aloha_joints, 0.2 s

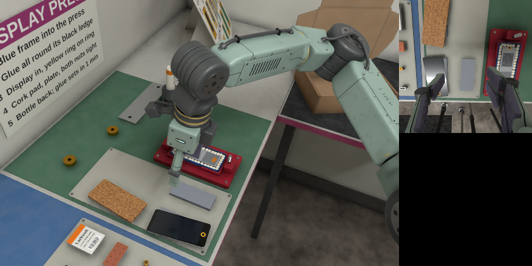R joints 37 104 -73 114 103 -99 -121, 640 157 111, 12 -1 -99, 35 -93 5, 74. Torso joints 574. Base. Camera 323 516 661, 45 -57 -69, -75 -66 6
[0.651, 1.817, -1.271, 1.993, 1.805, -1.726, -2.117, 0.62, 0.574, 0.000, 0.000, 0.000]

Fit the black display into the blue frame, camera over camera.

[0.568, 1.785, -1.302, 2.006, 1.850, -1.716, -2.079, 0.62, 0.574, 0.000, 0.000, 0.000]
